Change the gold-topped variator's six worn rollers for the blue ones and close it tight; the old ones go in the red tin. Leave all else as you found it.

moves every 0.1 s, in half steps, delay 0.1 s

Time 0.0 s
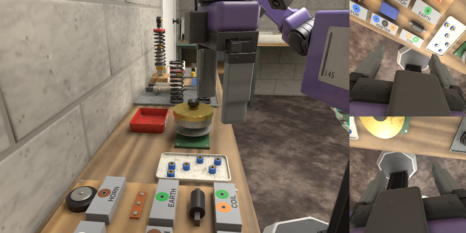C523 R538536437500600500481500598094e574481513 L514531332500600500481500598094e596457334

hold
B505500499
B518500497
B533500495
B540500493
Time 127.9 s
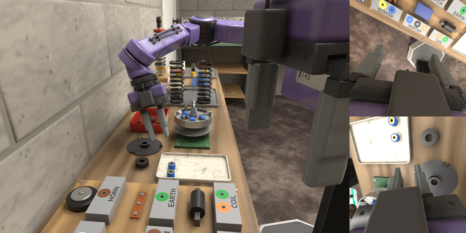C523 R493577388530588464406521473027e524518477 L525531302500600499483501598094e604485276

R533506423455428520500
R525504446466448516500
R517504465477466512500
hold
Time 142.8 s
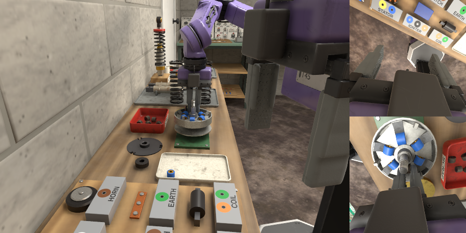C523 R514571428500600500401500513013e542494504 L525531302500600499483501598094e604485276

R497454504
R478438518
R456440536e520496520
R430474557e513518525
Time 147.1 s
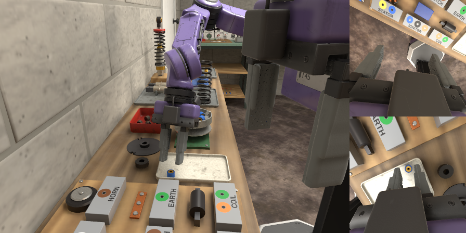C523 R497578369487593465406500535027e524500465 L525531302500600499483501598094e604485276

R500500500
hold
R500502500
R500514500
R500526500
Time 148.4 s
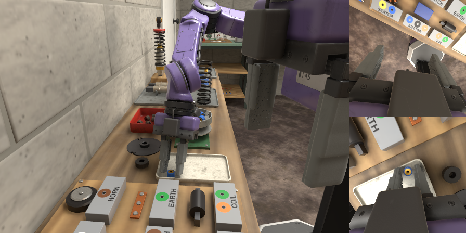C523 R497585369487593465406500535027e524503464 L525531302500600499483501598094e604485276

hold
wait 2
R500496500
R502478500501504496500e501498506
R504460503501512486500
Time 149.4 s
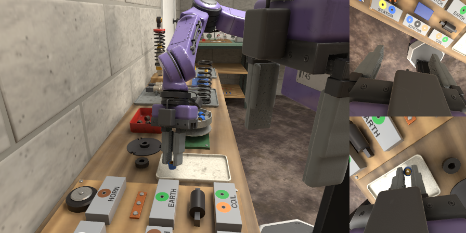C523 R498579370501594467419521555017e524502464 L525531302500600499483501598094e604485276

R520498514518574420500e494524478
R520498514524572421500e493528472
R519498516530570420500
R519498516536568421500
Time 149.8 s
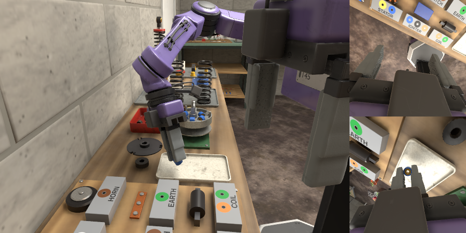C523 R502579373535588470473541587017e523506460 L525531302500600499483501598094e604485276

R519498516544566423500
R520500514547562426500
R518512512546554434500
R514526511541542445500
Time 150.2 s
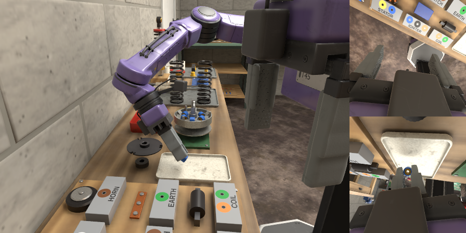C523 R505579376559576473518520596017e523511452 L525531302500600499483501598094e604485276

R509532506527526465500
R506530503514512482500
hold
R502508500
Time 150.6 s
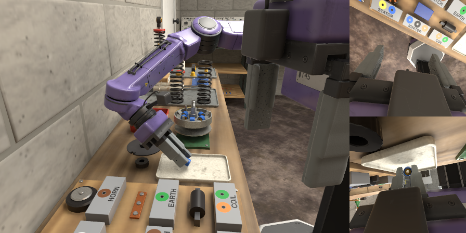C523 R506584377570567474535500594017e523517447 L525531302500600499483501598094e604485276

hold
R500502500500500500510
hold
hold
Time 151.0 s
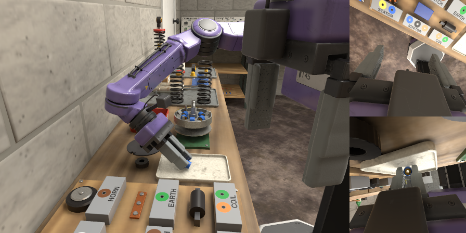C523 R506585377570567474535500594027e523518447 L525531302500600499483501598094e604485276

hold
R500496502
R500478502497496506500e498486512
R500460502491486515500e498470520
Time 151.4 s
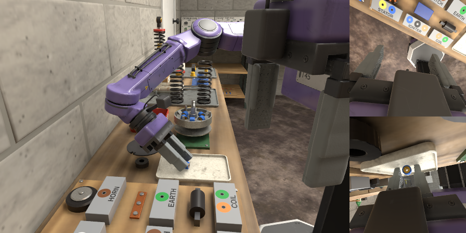C523 R506584377569567474535500594027e523517448 L525531302500600499483501598094e604485276

R500460500479466535500e499454526
R502472500469446553500e500446531
R500488502463430564500
R500496502465420566500
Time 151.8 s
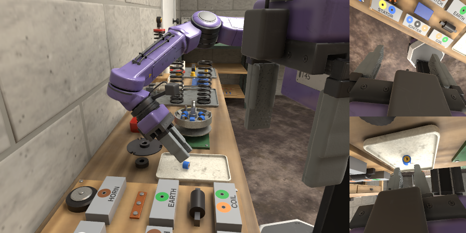C523 R507579377559578479512518598027e523509453 L525531302500600499483501598094e604485276

R500500502471414566500
R500500502477410563500e507464518
R500500502486406560500
R500502502493406558500e507474505
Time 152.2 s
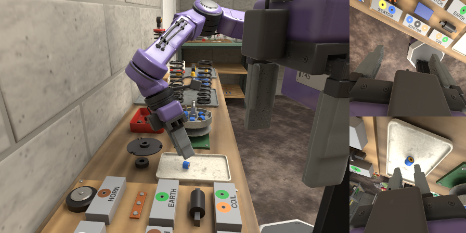C523 R506579377534593488454528584027e524502456 L525531302500600499483501598094e604485276

R498502502498410553500
R500502502501420545500
R500500502506438534500e503490496
R500500500506458524500
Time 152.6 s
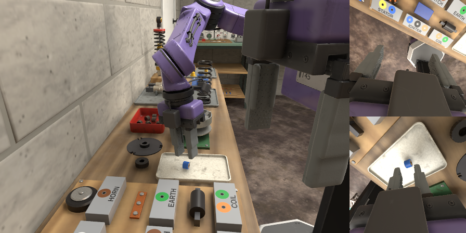C523 R506579378505600498410506544027e525498456 L525531302500600499483501598094e604485276

R500500500504478513500
hold
hold
hold
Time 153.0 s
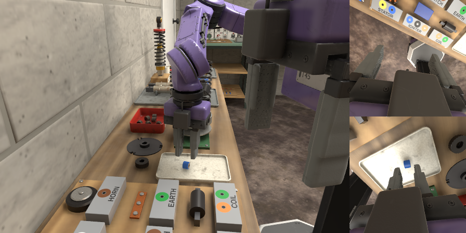C523 R506579378500600500406500535027e525498456 L525531302500600499483501598094e604485276

R500510500500498500500
R500522498
R500528498
R500526498
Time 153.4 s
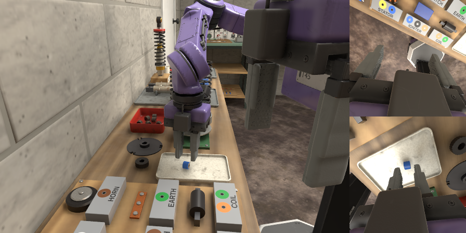C523 R506582377500600500406500534027e524500455 L525531302500600499483501598094e604485276

R500518500
R500512500
hold
hold
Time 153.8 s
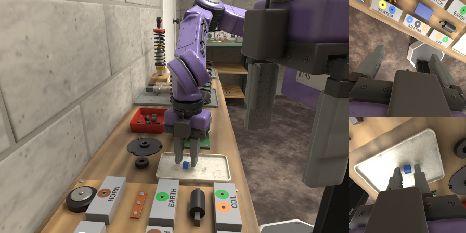C523 R506584377500600500406500534027e524501454 L525531302500600499483501598094e604485276

hold
R500500500500500500482
hold
hold
